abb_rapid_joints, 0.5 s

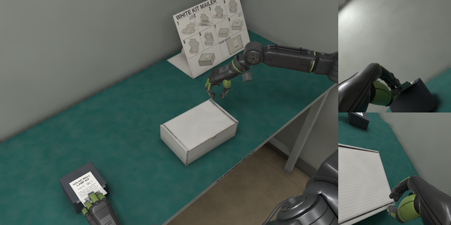R joints 73 33 -75 75 77 -55 -5, 611 -122 135, -1 -1 -100, 72 69 -1, 15, tips 15 32 124, 23 62 125, 7 62 125, -10 40 66, -21 39 60. L joints 28 68 -74 79 -90 -58 169, 532 459 85, 90 -1 -44, -44 -1 -90, 0, tips 16 -43 123, 25 -52 126, 7 -53 125, -10 -40 63, -21 -39 57. Torso joints 430. Base. Camera -12 595 989, 55 -43 -71, -61 -79 0
T_ROB_R: MoveAbsJ [72.8,33.1,-74.9,74.9,77.3,-55.0,-4.8], vmax, fine, tool0;
T_ROB_R: g_MoveTo 15.2;
T_ROB_R: Set_thumb [14.8,31.8,124.2];
T_ROB_R: Set_index [23.3,61.7,125.1];
T_ROB_R: Set_middle [6.5,62.3,125.2];
T_ROB_R: Set_ring [-9.7,40.4,66.1];
T_ROB_R: Set_little [-21.2,39.3,59.8];
T_ROB_L: MoveAbsJ [27.9,68.0,-74.3,78.9,-89.9,-58.3,169.3], vmax, fine, tool0;
T_ROB_L: g_MoveTo 0.0;
T_ROB_L: Set_thumb [15.5,-43.4,122.7];
T_ROB_L: Set_index [25.3,-52.4,125.8];
T_ROB_L: Set_middle [6.6,-53.2,124.7];
T_ROB_L: Set_ring [-9.7,-40.1,63.1];
T_ROB_L: Set_little [-20.9,-39.0,57.0];
Set_torso [430.1];
Set_base [0.0,0.0,0.0];

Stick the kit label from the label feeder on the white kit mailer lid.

T_ROB_R: MoveAbsJ [72.8,33.1,-74.9,74.8,77.3,-55.0,-5.0], vmax, fine, tool0;
T_ROB_R: g_MoveTo 15.3;
T_ROB_R: Set_index [23.3,61.8,125.1];
T_ROB_R: Set_middle [6.5,62.4,125.3];
T_ROB_R: Set_ring [-9.8,40.7,65.7];
T_ROB_R: Set_little [-21.4,39.5,59.6];
T_ROB_L: MoveAbsJ [23.8,77.7,-73.4,92.0,-87.4,-64.7,166.0], vmax, fine, tool0;
T_ROB_L: Set_thumb [20.2,-75.8,103.6];
T_ROB_L: Set_index [17.3,-28.8,113.8];
T_ROB_L: Set_middle [4.3,-34.2,112.7];
T_ROB_L: Set_ring [-9.6,-40.4,57.8];
T_ROB_L: Set_little [-20.5,-39.0,53.4];
Set_base [-0.2,0.0,0.0];
